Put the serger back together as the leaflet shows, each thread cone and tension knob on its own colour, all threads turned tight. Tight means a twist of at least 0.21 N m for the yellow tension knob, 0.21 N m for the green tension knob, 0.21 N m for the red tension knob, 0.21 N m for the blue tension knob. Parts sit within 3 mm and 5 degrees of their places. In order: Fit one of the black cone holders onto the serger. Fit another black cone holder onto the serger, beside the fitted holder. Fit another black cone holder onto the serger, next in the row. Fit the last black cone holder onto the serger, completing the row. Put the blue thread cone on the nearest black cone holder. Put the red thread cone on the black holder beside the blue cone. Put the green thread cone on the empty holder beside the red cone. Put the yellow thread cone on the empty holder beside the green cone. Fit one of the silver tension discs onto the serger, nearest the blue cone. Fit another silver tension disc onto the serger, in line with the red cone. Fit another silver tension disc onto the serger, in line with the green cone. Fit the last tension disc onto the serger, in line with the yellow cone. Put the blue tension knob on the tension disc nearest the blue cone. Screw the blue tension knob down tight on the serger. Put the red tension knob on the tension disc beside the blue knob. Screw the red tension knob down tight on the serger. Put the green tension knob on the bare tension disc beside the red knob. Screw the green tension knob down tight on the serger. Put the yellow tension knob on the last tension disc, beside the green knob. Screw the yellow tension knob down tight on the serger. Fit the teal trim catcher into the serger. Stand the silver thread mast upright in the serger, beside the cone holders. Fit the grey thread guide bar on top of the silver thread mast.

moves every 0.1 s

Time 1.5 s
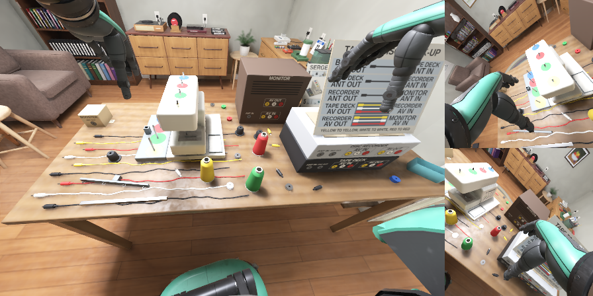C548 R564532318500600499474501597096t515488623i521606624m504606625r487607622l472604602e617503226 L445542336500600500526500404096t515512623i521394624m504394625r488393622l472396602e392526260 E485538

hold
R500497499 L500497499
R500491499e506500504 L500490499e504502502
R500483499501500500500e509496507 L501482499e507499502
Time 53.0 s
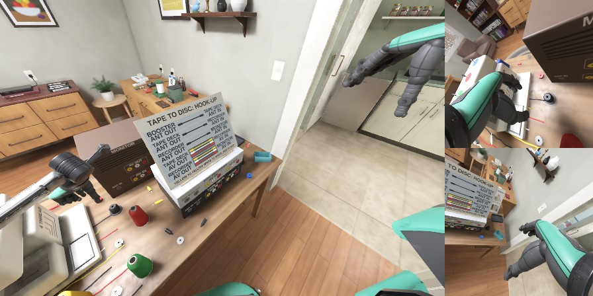C541 R575529325497599513474487596096t515488623i521606624m504606625r487607622l472604602e620519228 L382622320501600499598499482053t515488625i523419625m506419625r490460566l479461560e383572234 E485538

L497545520501485501500e523517528
L497543519501485501500e525516527
L497540517501486501500e525514527
L498531512500490501500
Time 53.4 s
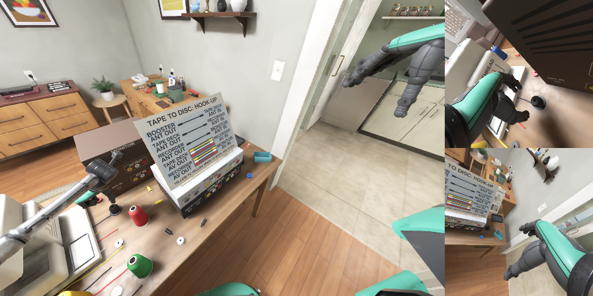C541 R575529325497599513474487596096t515488623i521606624m504606625r487607622l472604602e620519228 L380641328500600499600500503053t515488625i523419625m506419625r490460566l479461560e393579246 E485538

L499520509500493500500
L499509505
hold
hold
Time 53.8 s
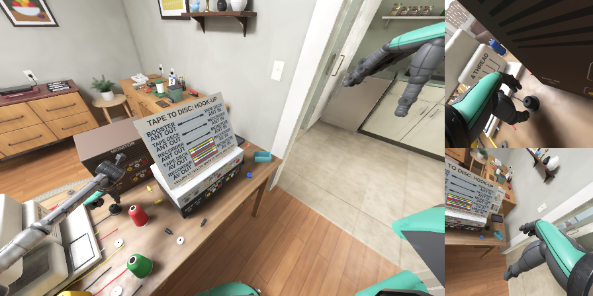C541 R575529325497599513474487596096t515488623i521606624m504606625r487607622l472604602e620519228 L380646330500600499600500510053t515488625i523419625m506419625r490460566l479461560e397580250 E485538

hold
L499505500
L498511501
L498517501
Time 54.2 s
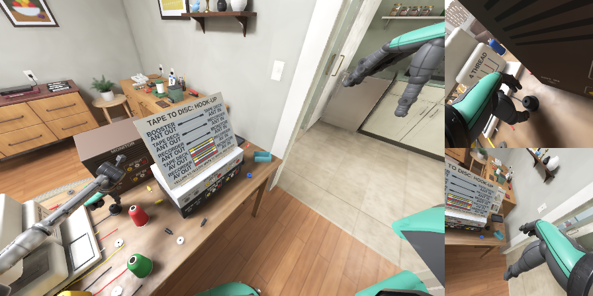C541 R575529325497599513474487596096t515488623i521606624m504606625r487607622l472604602e620519228 L379648330500600499600500510053t515488625i523419625m506419625r490460566l479461560e398581250 E485538

L498521501t500497500i500502500m500503500
L499521500t501494500m500502500
L500517500t500498500
L500511500t500495499i500502500m500502499
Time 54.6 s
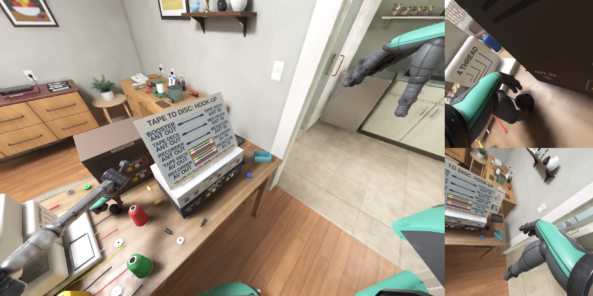C541 R575529325497599513474487596096t515488623i521606624m504606625r487607622l472604602e620519228 L379656331500600499600500509048t515484625i523421625m506421625r490460566l479461560e401583252 E485538

L500506500t500501500i500501500m500501500
hold
L500501500
hold
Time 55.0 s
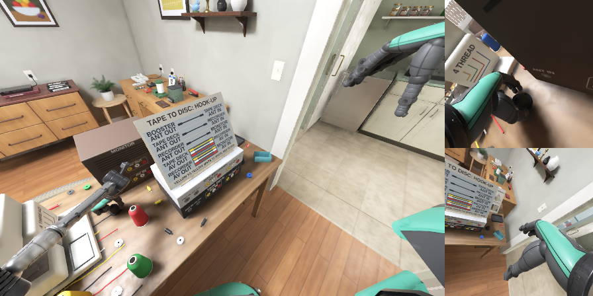C541 R575529325497599513474487596096t515488623i521606624m504606625r487607622l472604602e620519228 L379658331500600499600500509047t515484625i523422625m506422625r490460566l479461560e402583252 E485538

hold
L500499500t500497500i500502500m500503500
Lt500495500i500504500m500505500
Li500504500
Lt500495500i500504500m500505500
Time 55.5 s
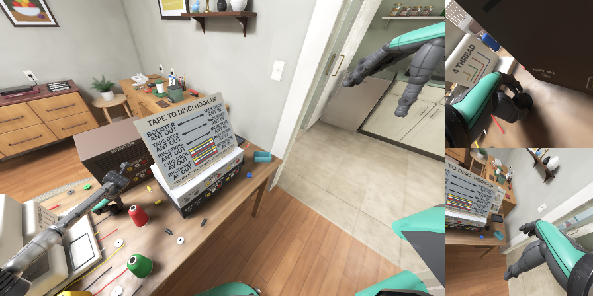C541 R575529325497599513474487596096t515488623i521606624m504606625r487607622l472604602e620519228 L379658331500600499600500509040t515480625i523425625m506426625r490460566l479461560e402583252 E485538

Lt500496500i500504500m500505500
Lt500496500i500504500m500505500
Lt500495500i500504500m500505500
Lt500495500i500504500m500505500
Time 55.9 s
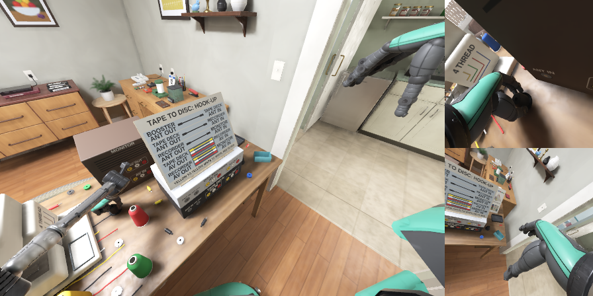C541 R575529325497599513474487596096t515488623i521606624m504606625r487607622l472604602e620519228 L379658331500600499600500509031t515476625i523430625m506431625r490460566l479461560e402583252 E485538

Lt500500499m501500500
Li500504500
Li500504500m500499499
Lt500496500i500499500m500502499
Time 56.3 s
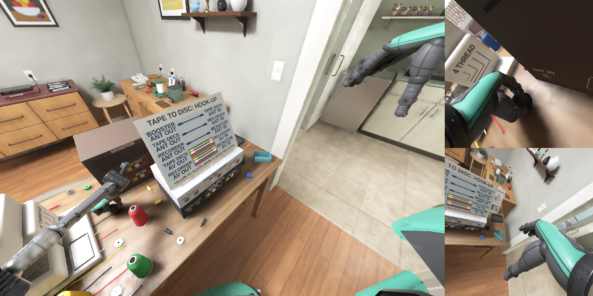C541 R575529325497599513474487596096t515488623i521606624m504606625r487607622l472604602e620519228 L379658331500600499600500509030t515477624i524433625m507431626r490460566l479461560e402583252 E485538

Lt501490499i500501500m499505499r500500498l500500498
Li500501499r500500497l501500497
Lt501490498i499504499m500505499
Lt500490498i499505499m500507498r500500497l501499497
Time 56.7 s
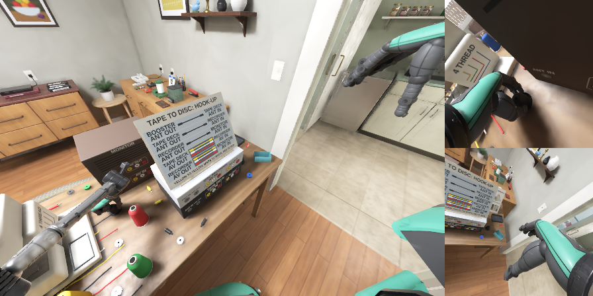C541 R575529325497599513474487596096t515488623i521606624m504606625r487607622l472604602e620519228 L379658331500600500600500509028t515475624i524433625m506432626r490460564l479461558e402583252 E485538

Lt500489498i499505499r500500497
Ll500500498
Lt501488497r500500497l500500498
L500499500l500500498
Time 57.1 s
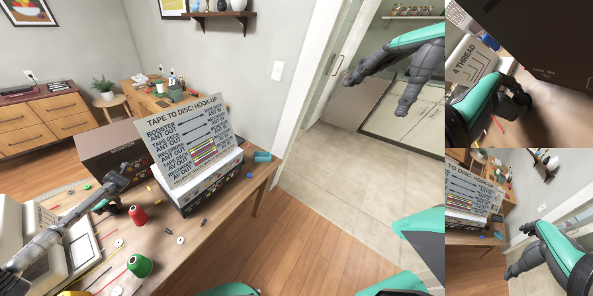C541 R575529325497599513474487596096t515488623i521606624m504606625r487607622l472604602e620519228 L379658331500600499600500509027t515475625i523433625m506432625r490460560l479460554e402583252 E485538

L500495500
L499489500t500488497r500499498l500499498
L497479498500502500500t500487497i499505499m500507498
L495468495501506500500m500508497
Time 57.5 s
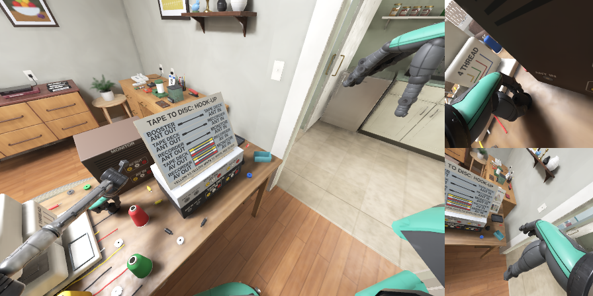C541 R575529325497599513474487596096t515488623i521606624m504606625r487607622l472604602e620519228 L379655331500600500600500509027t515475624i523433625m506432625r491459558l479460552e400582251 E485538

L491459491500511500500t501486496i499506498r499499499l500499499e471486477
L488453488500515500500t501484496i499507498m500509497e467480473
L486451487500517500500r499499499
L485451486500518499500m500509497r500499499
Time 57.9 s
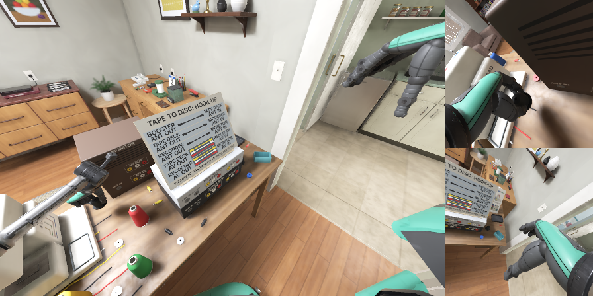C541 R575529325497599513474487596096t515488623i521606624m504606625r487607622l472604602e620519228 L374635326499600500599501489027t515475624i523434625m506432625r490458557l478458551e387575240 E485538

L485451486499519499500r500498499
L485450486499519500500
L485450486500519500500
L485450485500519499500
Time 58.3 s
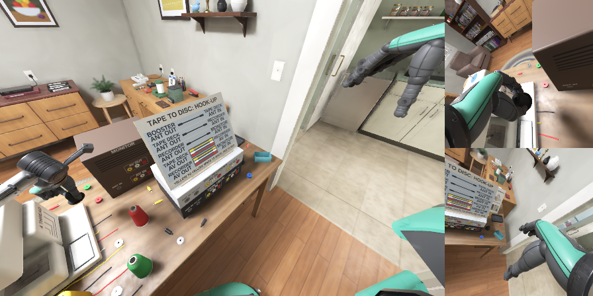C541 R575529325496599513474487596096t515488623i521606624m504606625r487607622l472604602e620519228 L368614320499600500593501462027t515475624i523434625m507432625r490457556l478458551e377564227 E485538

L485450485500519499500e483462469
L485450486500519500500e487463471
L486452486500518500500
L487456488500517499500
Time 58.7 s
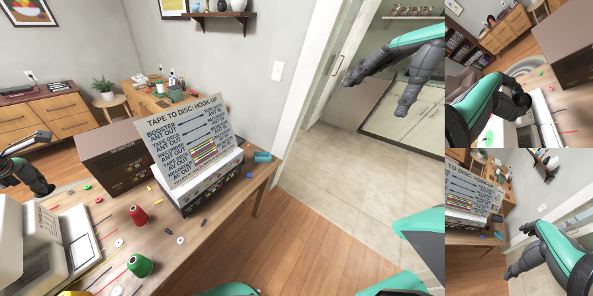C541 R575529325496599513474487596096t515488623i521606624m504606625r487607622l472604602e620519228 L362594314499600499579500438027t515475624i523434625m507432625r490457556l478458551e371550214 E485538

L490466491500513499500
L493477494500509500500
L496489497
hold
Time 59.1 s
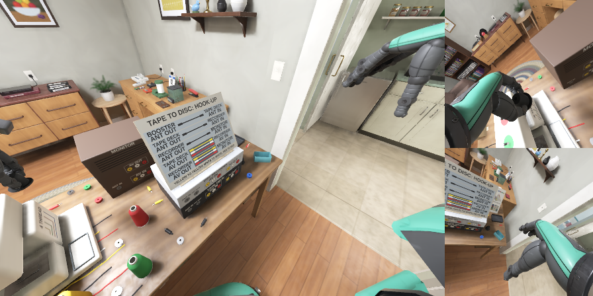C541 R575529325497599513474487596096t515488623i521606624m504606625r487607622l472604602e620519228 L359583311499600499570500428027t515475624i523434625m507432625r490457556l478458551e371543209 E485538

hold
hold
hold
B501500505
B503501518
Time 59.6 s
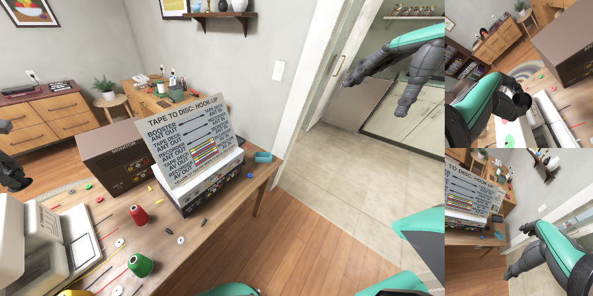C541 R575529325496599513474487596096t515488623i521606624m504606625r487607622l472604602e620519227 L359583311499600499570500428027t515475624i523434625m507432625r490457556l478458551e370543210 E485538

B506502536
L499500500 B508503551
B509504560
B509504560
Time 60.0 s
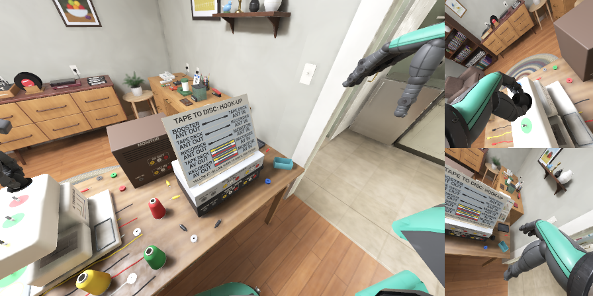C541 R575529325496599513474487596096t515488623i521606624m504606625r487607622l472604602e620519224 L359583311499600499570500428027t515475624i523434625m507432625r490457556l478458551e371543211 E485538

B508503553
B506502539
B503501521
hold
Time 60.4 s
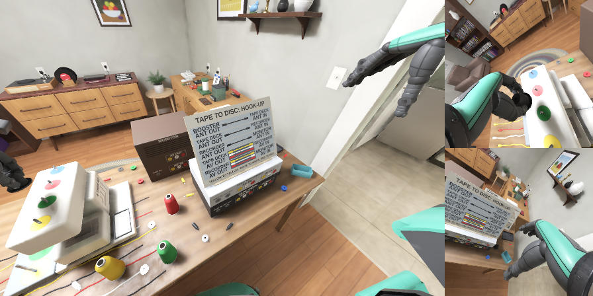C541 R575529325497599513474487596096t515488623i521606624m504606625r487607622l472604602e620519227 L359583311500600499570500428027t515475624i523434625m507432625r490457556l478458551e371543208 E485538

hold
hold
hold
hold
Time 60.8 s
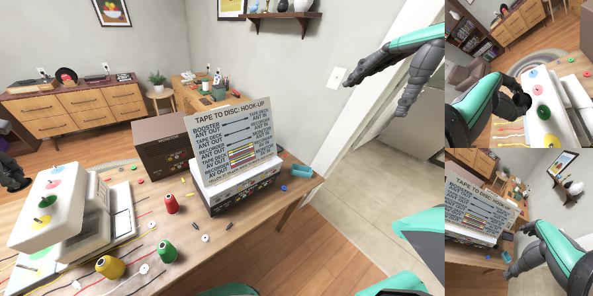C541 R575529325497599513474487596096t515488623i521606624m504606625r487607622l472604602e620519228 L359583311499600499570500428027t515475624i523434625m507432625r490457556l478458551e371543209 E485538

L498502498500503500500
L495504495500506500500
L492508492500511500500
L489511489500515500500t500484496i500506498m499510496
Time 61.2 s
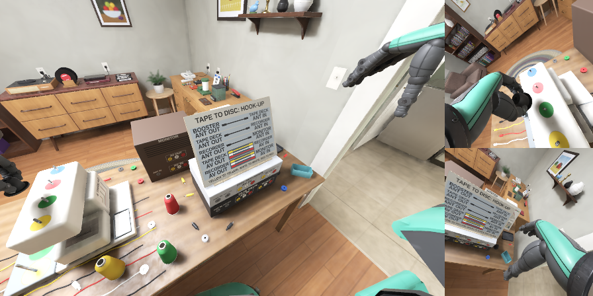C541 R575529325496599513474487596096t515488623i521606624m504606625r487607622l472604602e620519228 L356586309499600499560499420027t515475624i523434625m507432625r490457556l478458551e371540205 E485538

L486513488500517500500
L485513487501518500500
L486512487501518500500
L486510486501518500500
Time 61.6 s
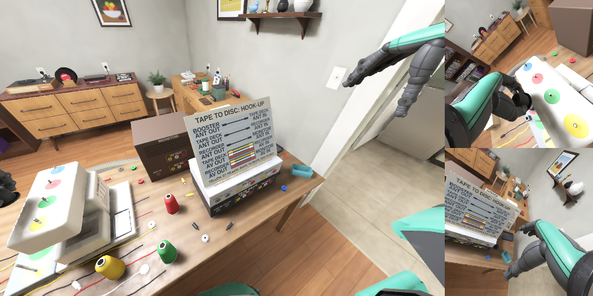C541 R575529325497599513474487596096t515488623i521606624m504606625r487607622l472604602e620519228 L351591303499600499538500407026t515475624i524434624m506432625r490457556l478458551e372532199 E485538

L486508487500519500500
L485505487500519500500
L485502486500519500500
L486500487501519500500
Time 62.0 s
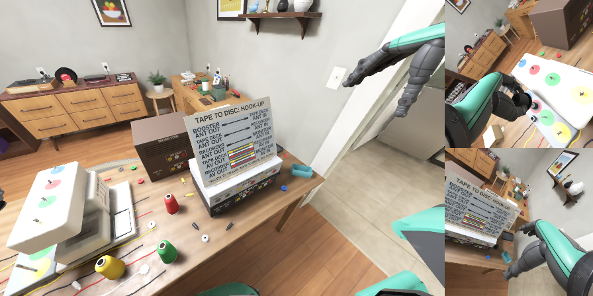C541 R575529325496599513474487596096t515488623i521606624m504606625r487607622l472604602e620519228 L344593297499600499512500401026t515475624i524435624m506432625r490457556l478458551e373529196 E485538

L487501487500518500500
L487504488500517500500
L490514491500514500500
L493526494500510500500
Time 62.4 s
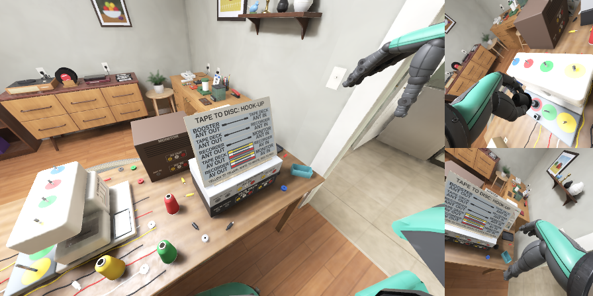C541 R575529325496599513474487596096t515488623i521606624m504606625r487607622l472604602e620519228 L339597293499600500490500401026t515475624i524435624m506432625r490457556l478458551e372531197 E485538

L496539496500506500500
L498548498
L500550500
L500546501
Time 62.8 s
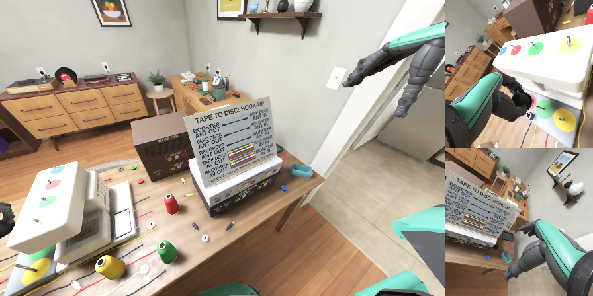C541 R575529325497599513474487596096t515488623i521606624m504606625r487607622l472604602e620519228 L339617292499600500486500401026t515475624i524435624m506432625r490457556l478458551e371538201 E485538

L501536500
L501524500
L500512500
hold
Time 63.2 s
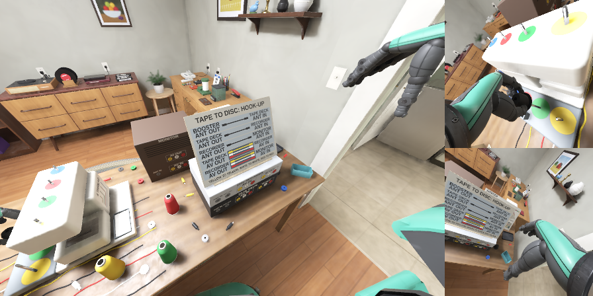C541 R575529325497599513474487596096t515488623i521606624m504606625r487607622l472604602e620519228 L339626292499600500486500401026t515475624i524435624m506432625r490457556l478458551e371543204 E485538

hold
hold
L501501498
L502504497500500501500
L502507497500500502500
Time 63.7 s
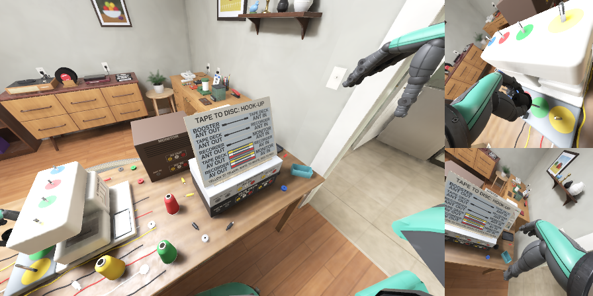C541 R575529325497599513474487596096t515488623i521606624m504606625r487607622l472604602e620519228 L339627291498600500486499401026t515475624i524435624m506432625r490457556l478458551e371543203 E485538

L502510497
L501510498500500501500
L500508499
L500504500
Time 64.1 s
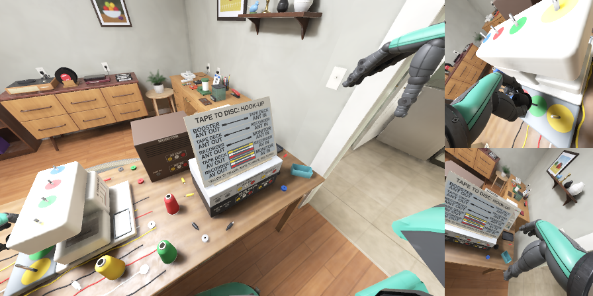C541 R575529325497599513474487596096t515488623i521606624m504606625r487607622l472604602e620519228 L339631291497600500486499401026t515475624i524435624m506432625r490457556l478458551e371544203 E485538

hold
hold
L500501500
L500503500499500500500
L501505500
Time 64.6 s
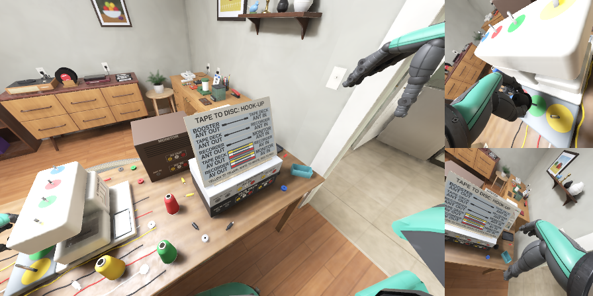C541 R575529325497599513474487596096t515488623i521606624m504606625r487607622l472604602e620519228 L339632291497600499486499401026t515475624i524435624m506432625r490457556l478458551e371544204 E485538

L500506500
L500509500
L500512500
L501518500
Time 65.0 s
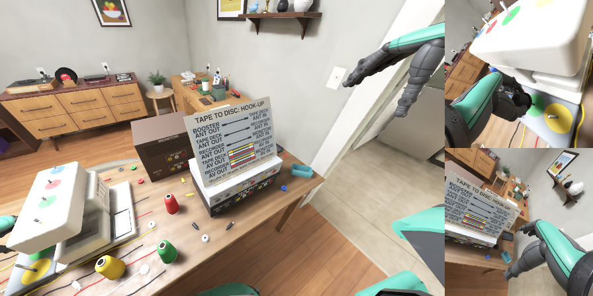C541 R575529325497599513474487596096t515488623i521606624m504606625r487607622l472604602e620519228 L339636291497600499486498401026t515475624i524435624m506432625r490457556l478458551e371547205 E485538

L500523500
L500526500
L500526500
L500522500
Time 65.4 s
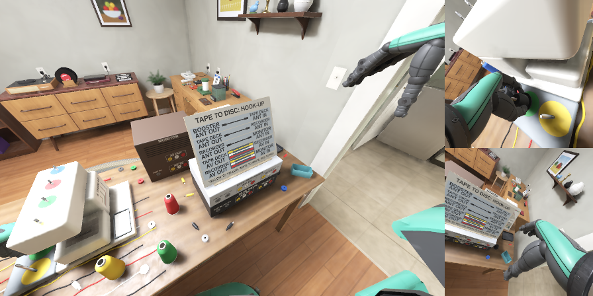C541 R575529325497599513474487596096t515488623i521606624m504606625r487607622l472604602e620519228 L340646291497600499486498401026t515475624i524435624m506432625r490457556l478458551e372553208 E485538

L500518500
L500512500
L501506500
L500502500
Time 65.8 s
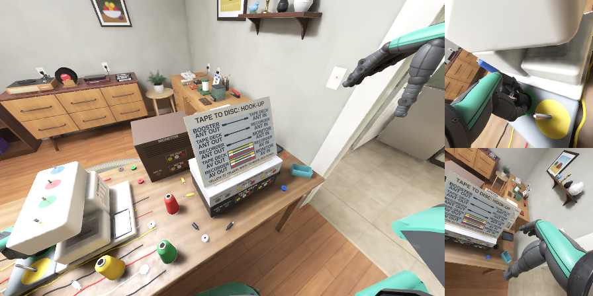C541 R575529325497599513474487596096t515488623i521606624m504606625r487607622l472604602e620519228 L340651291497600499486498401026t515475624i524435624m506432625r490457556l478458551e373557210 E485538

L500501500
Lt502484496i498505499
hold
Lt501488497i499504499m501508497
Lt500496499i500502499m500503499
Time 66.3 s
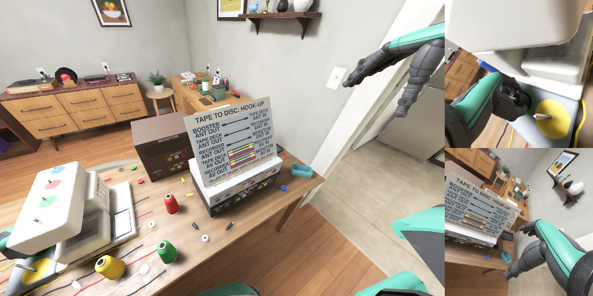C541 R575529325497599513474487596096t515488623i521606624m504606625r487607622l472604602e620519228 L339651291496600499486498401027t515475624i523434625m506433625r490457556l478458551e373557210 E485538

Lt499500500i501500500m500499500
Lt500501500i501499500m499499500
Lt500501500i500498500m500498500
Lt500502500i500497500m500498500
Lt500506500i500494500m500494500r500501501l500501501
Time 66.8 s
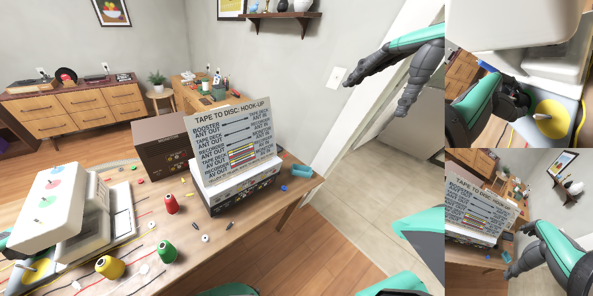C541 R575529325497599513474487596096t515488623i521606624m504606625r487607622l472604602e620519228 L340652291496600499486498401031t515477624i524432624m506430625r490457556l478458551e373557210 E485538

Lt500506500i500493501m500494500r500501502l501502503
Li500494501r500502506l501502505
Lm501498500r500501504
L500499500r500503504
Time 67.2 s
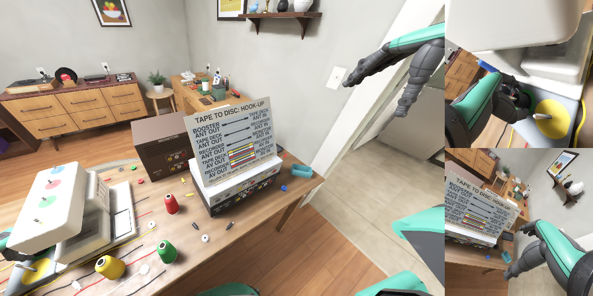C541 R575529325497599513474487596096t515488623i521606624m504606625r487607622l472604602e620519228 L340652291496600499486498401043t515483624i524425625m506424625r490459561l479461555e373557210 E485538

L500494500i500499500r500502504l500500502
L500487500
L500477500l500500502
L500470500r500499501l500500502
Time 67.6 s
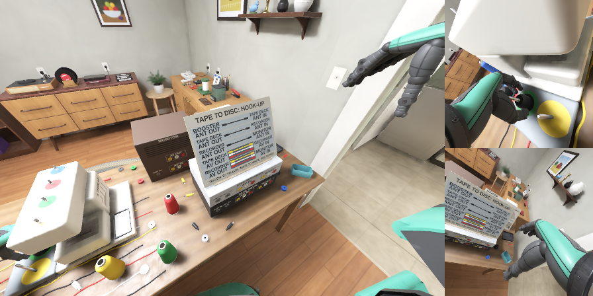C541 R575529325497599513474487596096t515488623i521606624m504606625r487607622l472604602e620519228 L340647291496600499486498401044t515483624i524424625m506424625r490461564l478461558e373554208 E485538

L499466500r500499501
L500467500r500499501
L501474500
L500483500
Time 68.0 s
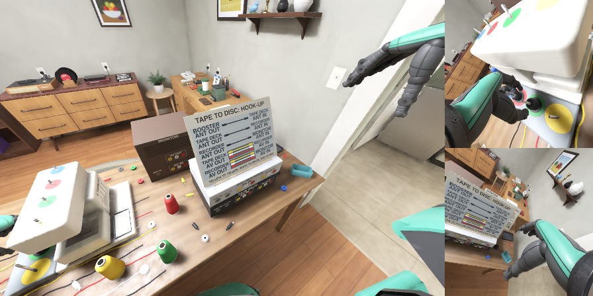C541 R575529325497599513474487596096t515488623i521606624m504606625r487607622l472604602e620519228 L340634291496600499486498401044t515483624i524424625m506424625r490460566l478461559e371546204 E485538

L500491500500500500500
hold
hold
hold
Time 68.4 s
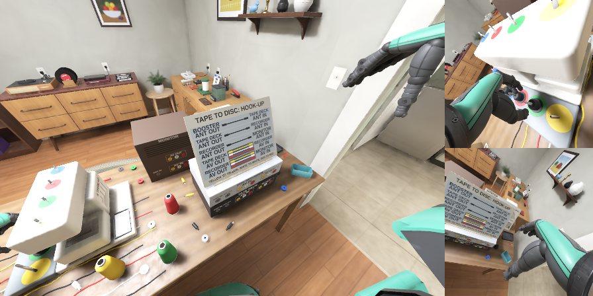C541 R575529325497599513474487596096t515488623i521606624m504606625r487607622l472604602e620519228 L340631291496600499486498401044t515483624i524424625m506424625r490460566l478461559e371544204 E485538

L500491500
L501480499
L502466498500499500500
L504455498
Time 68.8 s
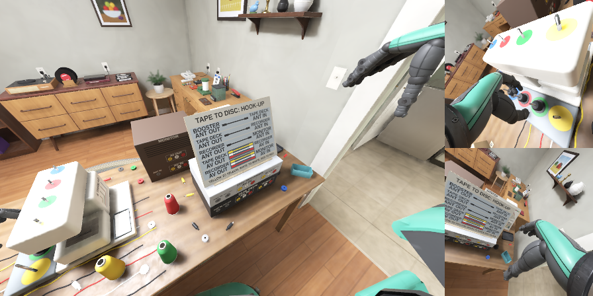C541 R575529325497599513474487596096t515488623i521606624m504606625r487607622l472604602e620519228 L340624291496600499486499401044t515483624i524424625m506424625r490460566l478461559e371539201 E485538

L504447498500499500500
L504443498501499500500e505475483
L504443497501499499500
L504443498500499499500
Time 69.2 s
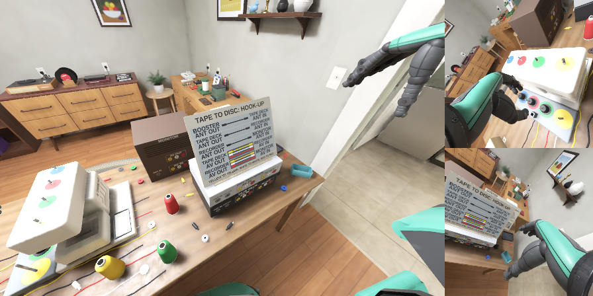C541 R575529325497599513474487596096t515488623i521606624m504606625r487607622l472604602e620519228 L342600290496600500488500401044t515483624i524424625m506424625r490460566l478461559e373528194 E485538

L504443498500499499500
L504442498500499499500
L504442498500499499500
L504443498
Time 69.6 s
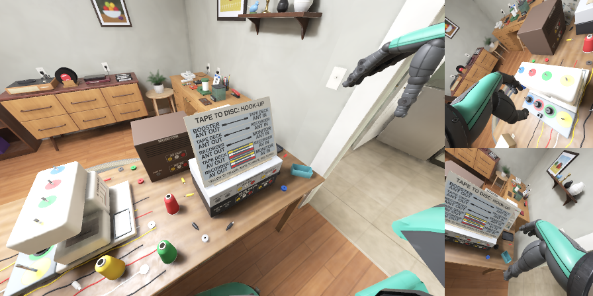C541 R575529325497599513474487596096t515488623i521606624m504606625r487607622l472604602e620519228 L344576289497600500490500401044t515483624i524424625m506424625r490460566l478461559e375522190 E485538

L504442497500499500500
L504442497
L504443498501499499500
L504444498501499499500e496501510
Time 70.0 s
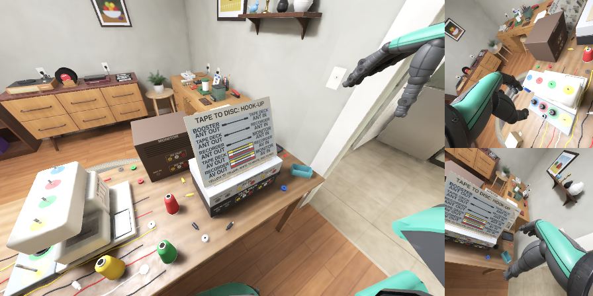C541 R575529325497599513474487596096t515488623i521606624m504606625r487607622l472604602e620519228 L345549288497600501492501400044t515483624i524424625m506424625r490460566l478461559e376521190 E485538

L504443497500499499500e495501514
L504445496500498499500e499488512
L508449495501497499500e505478504
L516455494501496500500
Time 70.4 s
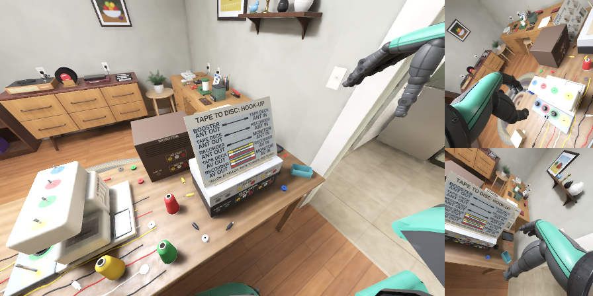C541 R575529325497599513474487596096t515488623i521606624m504606625r487607622l472604602e620519228 L348526287498600502495502400044t515483624i524424625m506424625r490460566l478461559e376516194 E485538

L527467489503493500500
L537480484504490500500e508503474
L544493481505488499500e515502463
L547503479504487499500e521500458
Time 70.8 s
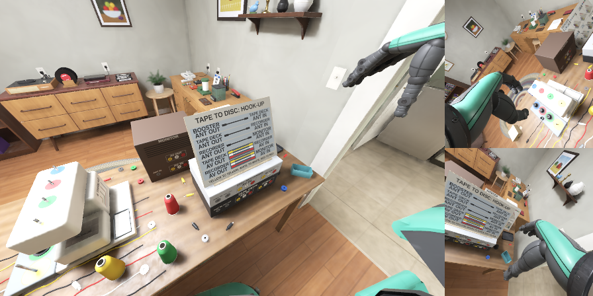C541 R575529325497599513474487596096t515488623i521606624m504606625r487607622l472604602e620519228 L362519281497600507508507401044t515483624i524424625m506424625r490460566l478461559e380515184 E485538

L545513480504487499500
L539519483504489499500
L528521488503492499500
L518518492501495499500
